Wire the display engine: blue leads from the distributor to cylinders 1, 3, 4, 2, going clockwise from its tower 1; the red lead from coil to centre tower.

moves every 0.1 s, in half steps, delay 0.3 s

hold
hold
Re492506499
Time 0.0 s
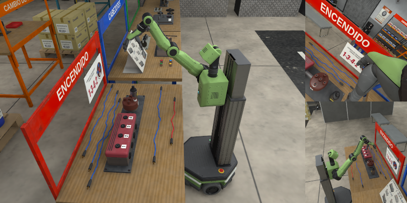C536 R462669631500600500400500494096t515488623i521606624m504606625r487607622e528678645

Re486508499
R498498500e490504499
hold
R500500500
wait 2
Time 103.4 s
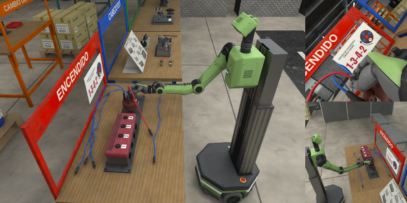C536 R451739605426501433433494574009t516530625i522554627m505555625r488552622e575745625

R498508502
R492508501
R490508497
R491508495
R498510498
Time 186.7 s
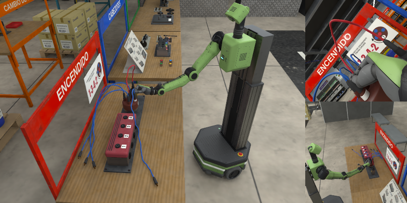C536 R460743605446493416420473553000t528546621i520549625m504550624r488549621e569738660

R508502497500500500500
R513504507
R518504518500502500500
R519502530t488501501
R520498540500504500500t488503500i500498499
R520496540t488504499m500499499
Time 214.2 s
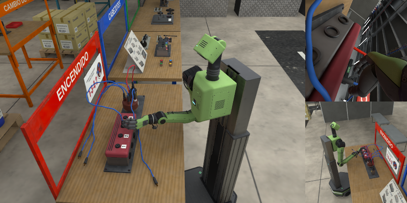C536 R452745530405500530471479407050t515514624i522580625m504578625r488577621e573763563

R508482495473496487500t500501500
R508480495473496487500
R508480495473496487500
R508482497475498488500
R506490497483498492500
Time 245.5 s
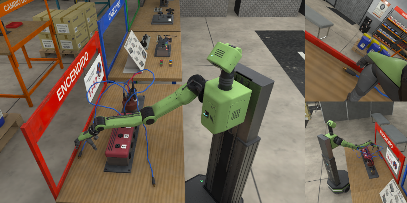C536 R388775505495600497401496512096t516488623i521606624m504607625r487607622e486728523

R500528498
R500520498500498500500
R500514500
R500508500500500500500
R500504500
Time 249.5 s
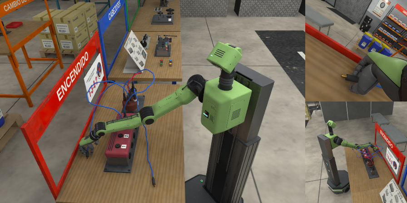C536 R387785504496600495401496512021t515526624i521561625m504562625r488563622e485726521

Rt500501500i500495500m500500499r500494500
Rt500503499i500499499m500499499r500492500
Rt501516496i500492497m500495498r500493499
Rt502528491i499486494m500492498
R500500500t503535486i499481492m501490496
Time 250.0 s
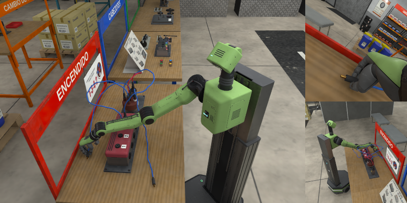C536 R387785504495600495401496512014t515528625i521556626m504558625r488557622e485726521

hold
Rt503534485i498480491r500496499
Rm500490495r501494497
Rr501493497
hold
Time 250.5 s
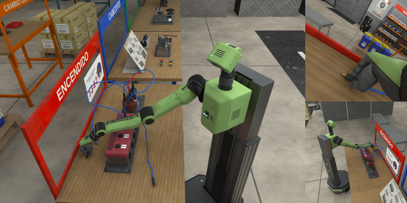C536 R387785504496600495401496512010t516531625i524555626m505556625r487554623e485726521

hold
hold
hold
hold
hold
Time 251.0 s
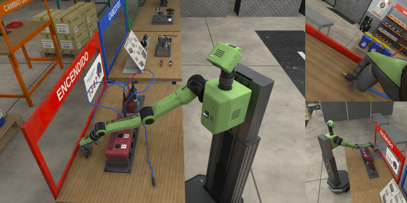C536 R387785504495600495401496512010t517531624i521556626m504555625r487551622e485726521

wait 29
R500488500
R500474500
R500456500502502500500
R502444502502500502500
R504442504511490507500
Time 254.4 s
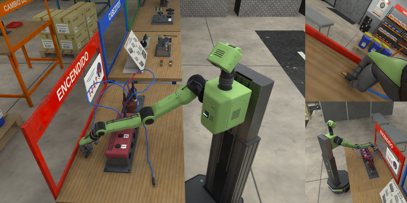C536 R387781504495600496401496513010t517531624i521556626m504555625r487551622e485727521

R511448505517480510500
R517458504521476514500
R520466502522472516500
R522470500522472518500
R526470497522472516500
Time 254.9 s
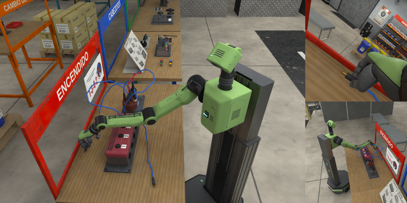C536 R389769506488599506401488500010t517531624i521556626m504555625r487551622e489732526

R530472495522474516500
R531472491522474518500
R535470488522472518500
R539466486522474518500
R543466484520474518500
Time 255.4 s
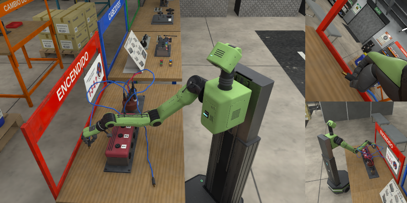C536 R396759505466592521409474468010t517531624i521556626m504555625r487551622e497741532

R546464481520474520500
R550462481520474520500
R552460479520474520500
R556458478518476522500
R562454476516476524500
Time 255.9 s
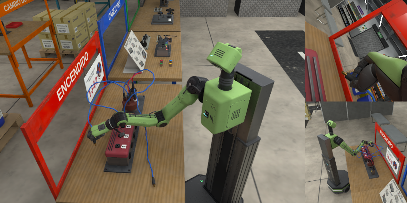C536 R406750501446580527424468444010t517531624i521556626m504555625r487551622e507748538

R566450475516476524500
R570448475516476524500
R576444476515476527500
R578442476513478529500
R574444481511480527500
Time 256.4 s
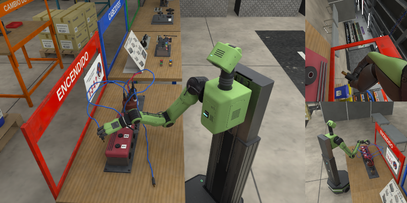C536 R424735494422559523449464422009t517531624i521556626m504555625r487550622e517754543

R565450484508484523500
R539470490503490514500
R514490497
R500500500
hold
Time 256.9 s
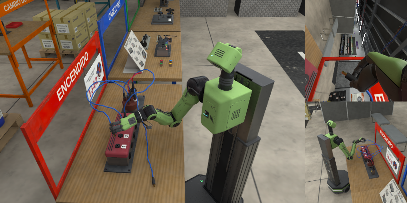C536 R439722490410541515468462413009t517531624i521556626m504555625r487550621e525757547

hold
hold
B500500496
B500500482
B500500464
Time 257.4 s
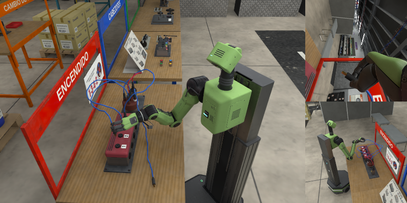C536 R440722490410541514468461413009t517531624i521556626m504555625r487550621e525757547

R500500504 B500500449
B500500444
B500500448
B500500462
B500500481
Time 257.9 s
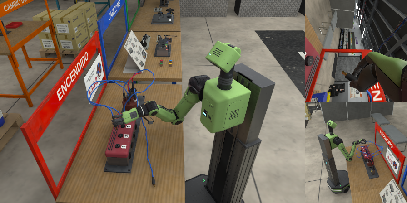C536 R440722511413541527457462418009t517531624i521556626m504555625r487550621e533757556

hold
R498498496
hold
R500498500
hold
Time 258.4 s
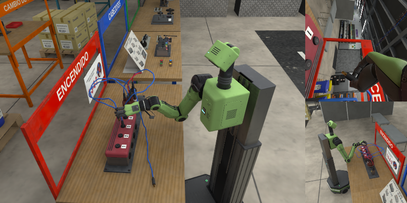C536 R441722522415541533451461422009t517531624i521556626m504555625r487550621e537757560

hold
hold
hold
hold
R497518488513494505500
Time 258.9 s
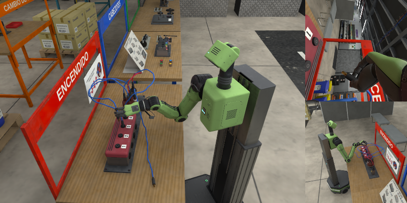C536 R441722522415541533451461422009t517531624i521556626m504555625r487550621e537757560

R494534479525490510500
R497538474529490511500
R504534476529490513500
R512530475531492513500
R520526474531492511500
R526522473531494511500
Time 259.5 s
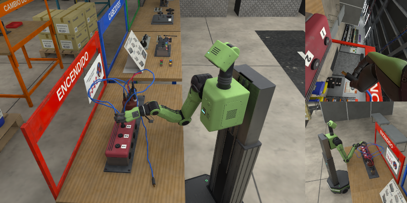C536 R440729517410528533460475412009t517531624i521556626m504555625r487550621e544761553

R528522475531494513500
R518530480529496511500
R503538490525498510500
R488540499517498506500
R480538506
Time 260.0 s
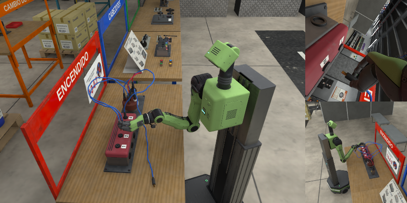C536 R446736510406507533467499406009t517531624i521556626m504555625r487550621e557765541

R486524505502500502500
hold
hold
hold
hold
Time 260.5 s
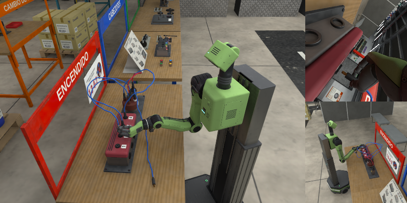C536 R443743511406502533467503406009t517531624i521556626m504555625r487550621e559765542

hold
hold
hold
hold
hold
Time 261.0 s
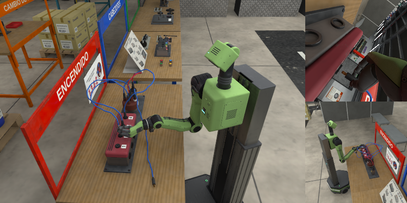C536 R443743511406502533467503406009t517531624i521556626m504555625r487550621e559765542

hold
hold
hold
hold
R500504500502500496500
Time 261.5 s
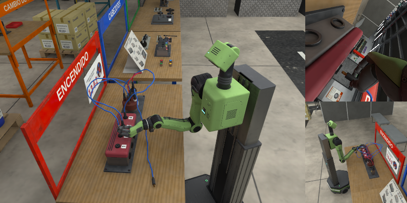C536 R443743511406502533467503406009t517531624i521556626m504555625r487550621e559765542

R500506500503502492500
R500508498
R500508498
R500510500
R500508502500500500500
R500508500
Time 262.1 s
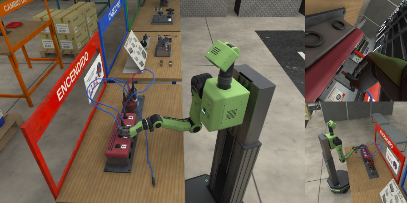C536 R443744510406506534467506406009t517531624i521556626m504555625r487550621e558765541

R500508500
hold
R500504500
hold
hold
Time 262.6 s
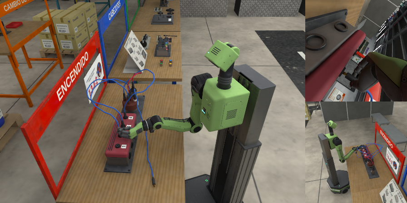C536 R443746511406505533467506406009t517531624i521556626m504555625r487550621e559765542

R500512500t503540480i498474488m501488495r501495498
R500520500502500498500t503542479
R498528502502500496500i498473487m500487494
R498532502501500494500t504543478i498472486m500486493
R500536502t504543478r501494497
R500538504501500492500
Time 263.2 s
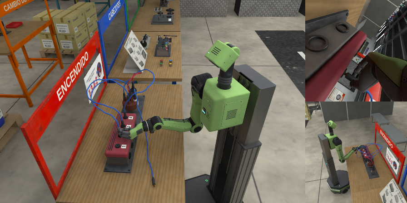C536 R443748510406505533467506406009t517532624i521556626m505555625r487550622e560765542

R499534506
R497534508501502490500
R493534507
R490534505
R492534503
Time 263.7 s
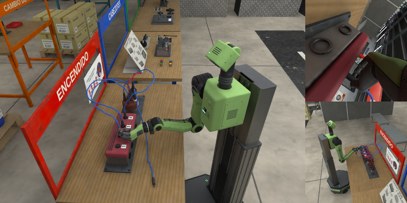C536 R443749511406505533467507406009t516532625i520557626m504555626r487548621e560765542

R494534501
R496534500
R498532504
R496520504500500496500
R496508502500500498500
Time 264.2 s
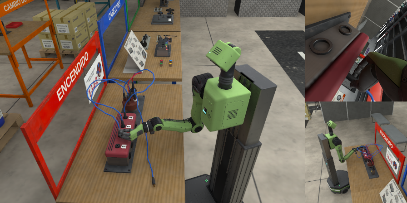C536 R443750510406506534467507406009t515531625i520556626m504555625r487548621e560765542

R496500500500500500500
R496496500498500500500
R498496500
R498496500
R498496500500500502500
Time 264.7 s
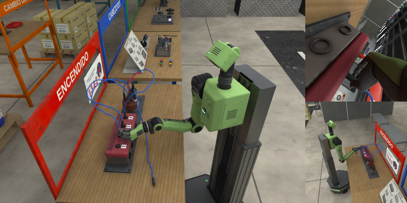C536 R443749511406506533467506406009t517531625i520556626m504555625r487548621e560765542

hold
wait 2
R498500500t503543479i498474488r501497498
R500502498t502532487i499483493m500495497r500505500
R508496497t499506497i500506499m500510500r499519502
R518490494t498485500i500516500m500522500r499529501
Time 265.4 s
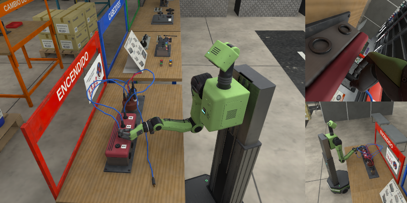C536 R443749511406505533467506406009t517531625i521556626m504555625r488548621e560765542

R533482487t498480500i500521499m500522500r500524501
R544480482t498480500i500519499r501513499
R543480484t499492500i500509499r501505499
R535484488500502498500t500499500m500501500
R520492494
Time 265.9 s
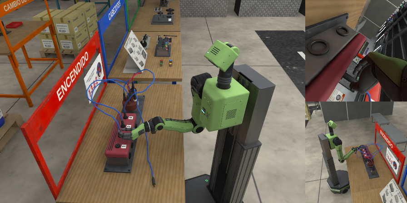C536 R448747509406505533467506406042t515518625i521574626m504576626r487576622e566765538

hold
R500500498500500500500t500501500
hold
hold
hold
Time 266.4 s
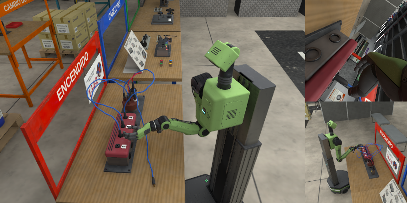C536 R454744507406506534467506406050t515514624i521579625m504579626r488579621e571765533

hold
B494500499
B484500498
B471500496
B461500494
B451500493
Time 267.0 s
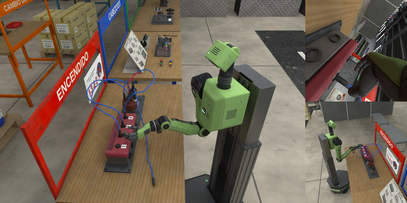C536 R456744507406506534466507406049t515515624i521579625m504579626r488579621e574765533

R502498502 B444500492
B439501491
B435501491
B433501492
B435500493
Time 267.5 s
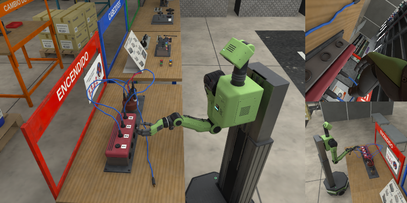C536 R479744517407506536464506407049t515515624i521579625m504579626r488579621e600765542

B439500492
B444500492
B451500492
B460500494
B470500495
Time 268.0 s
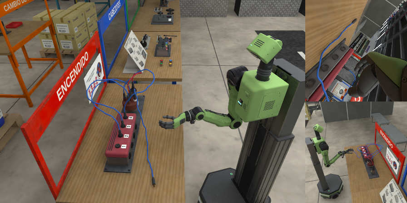C536 R513744531408506539462506408049t515515624i521579625m504579626r488579621e634765551

B482500497
B493500500
B499500508
B501500519
R500500498 B500500532
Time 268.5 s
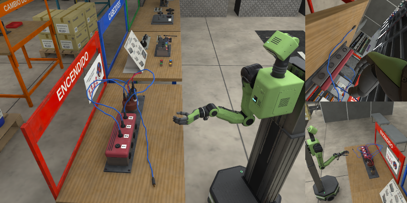C536 R530743538409506540460506409049t515515624i521579625m504579626r488579621e648765555

B500500544
B500500554
R500500496 B500500562
B500500569
B500500574
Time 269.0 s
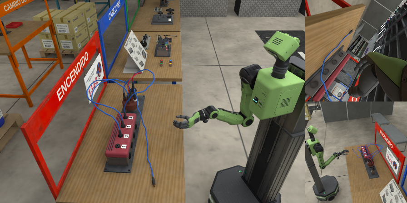C536 R529744523405506531470506405049t515515624i521579625m504579626r488579621e643765552

B500500576
B500500577
B500500577
B500500574
B500500568
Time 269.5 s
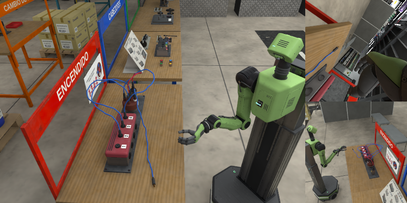C536 R534744482400506502499506400049t515515624i521579625m504579626r488579621e636765544

B500500561
B500500553
B500500542
R498500502 B500500531
B500500519
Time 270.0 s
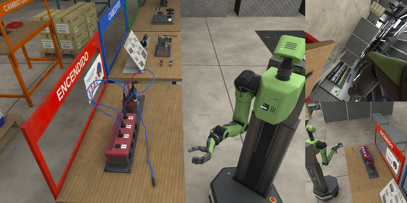C536 R546744452402506479522506403049t515515624i521579625m504579626r488579621e631765535

hold
R498500502
hold
hold
hold
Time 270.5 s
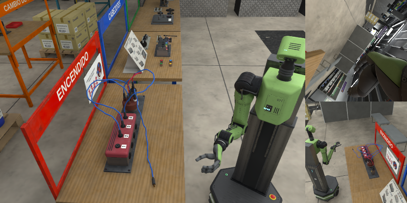C536 R552744443405506471530506405049t515515624i521579625m504579626r488579621e629765533

R498500500500500498500
R480506500494500484500
R460512500491502471500
R448516503490506465500
R446514505490510465500
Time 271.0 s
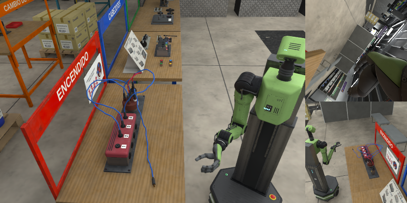C536 R550745443405510471529503405049t515515624i521579625m504579626r488579621e626765534

R448512505488512465500
R448512505489514467500
R448512505491516467500
R446512507491518469500
R447514509489520469500
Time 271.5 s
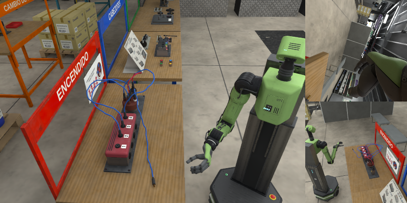C536 R537749444409535476521487403049t515515624i521579625m504579626r488579621e604763537

R449514511487522471500
R453516511489522471500
R455518509489522473500
R456518504489524473500
R458516502491524473500
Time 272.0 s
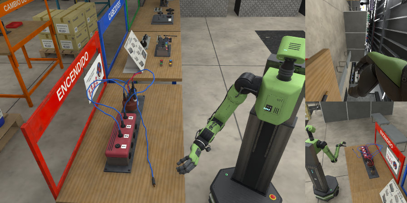C536 R522754448421560488494474404049t515515624i521579625m504579626r488579621e590759537

R460516504491526473500
R460516504489526475500
R462514504489526475500
R464512504489526475500
R466510503490526477500
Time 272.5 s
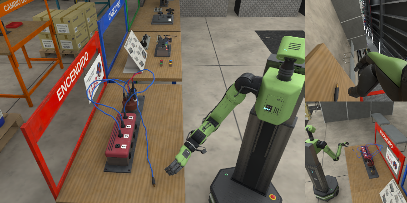C536 R512760449437577498466470411049t515515624i521579625m504579626r488579621e582755531

R466510503490528477500
R468510505490528477500
R468508505490528479500
R471506507490528479500
R471506507490530479500
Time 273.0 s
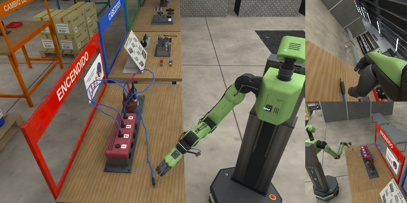C536 R504763450454589504440472425049t515515624i521579625m504579626r488579621e576751525

R473506507490530479500
R474508505488530481500
R475508507488530481500
R477508506490530481500
R477512506490530481500
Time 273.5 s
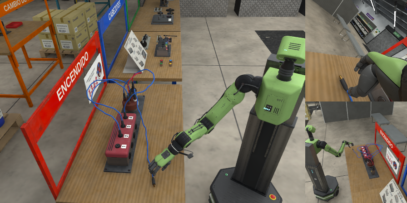C536 R497766451476597504416481449049t515515624i521579625m504579626r488579621e570747519

R479516506490530483500
R482526506490526485500
R486532505491520489500
R494524503495510494500
R498508502
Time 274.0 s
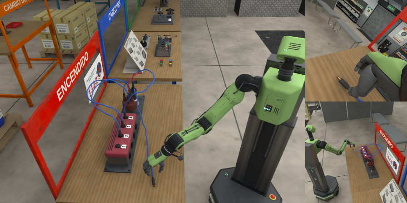C536 R491771453493600498403493476049t515515624i521579625m504579626r488579621e566742513

R500500500500500500500
hold
R500502500t500504500i500496500m500495500r500496500
R500518502494508499500t500505500i500495500m500494500r500495500
R500534504488514497500t500505500i500495500m500494500
R500542502490510499500t500504500i500495500m500494500r500495500
